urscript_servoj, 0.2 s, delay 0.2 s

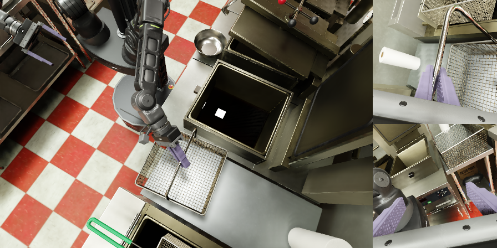R joints -67 -25 -62 131 26 63 98, 326 -46 1175, -9 90 -43, 96 -3 -27, 110. L joints 70 4 43 98 100 -41 7, 490 667 1181, 34 74 -58, 5 -63 -77, 10. Torso joints 595. Camera 587 722 1919, -29 -15 -94, -47 88 1
servoj([-1.1751, -0.4324, -1.0838, 2.2867, 0.4498, 1.1062, 1.7118]) # right
rq_move(0) # right
servoj([1.2286, 0.0740, 0.7494, 1.7136, 1.7482, -0.7159, 0.1244]) # left
rq_move(232) # left
set_torso([0.595])

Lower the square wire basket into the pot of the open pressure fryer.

servoj([-1.1732, -0.4342, -1.0841, 2.2891, 0.4484, 1.1054, 1.7105]) # right
servoj([1.2034, 0.0048, 0.7523, 1.5431, 2.0107, -0.7952, -0.1705]) # left
rq_move(255) # left
